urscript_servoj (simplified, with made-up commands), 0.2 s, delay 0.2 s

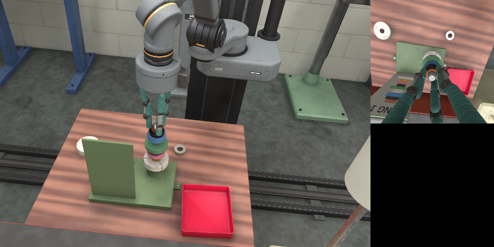R joints 33 -14 19 96 -22 77 -91, 526 -194 929, 0 0 -100, -78 63 0, 26. Torso joints 654. Base. Camera 1136 -118 1499, -74 0 -67, -7 99 8
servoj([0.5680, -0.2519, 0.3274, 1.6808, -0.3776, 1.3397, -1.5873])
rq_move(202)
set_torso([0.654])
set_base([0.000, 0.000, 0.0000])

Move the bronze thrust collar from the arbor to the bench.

servoj([0.5928, -0.2551, 0.1903, 1.6604, -0.4484, 1.5368, -1.6831])
rq_move(217)
